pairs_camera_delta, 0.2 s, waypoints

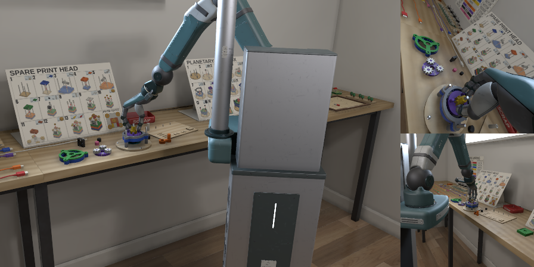R -253 -28 1508, -4 94 33, -92 -16 35, 30, tips 15 24 124, 24 69 125, 6 70 125. Base. Camera 558, 4 -94 -33

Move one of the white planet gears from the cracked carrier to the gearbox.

position x=-5 y=-33 z=-18 rotation rx=+0.0 ry=-0.2 rz=+0.1 grip=-1 thumb thumb_x=+0 thumb_y=+1 thumb_z=+0 index index_x=+0 index_y=+1 index_z=+0 middle middle_x=+0 middle_y=+0 middle_z=+0 | base forward=+0 left=+0 turn_left=+0.0
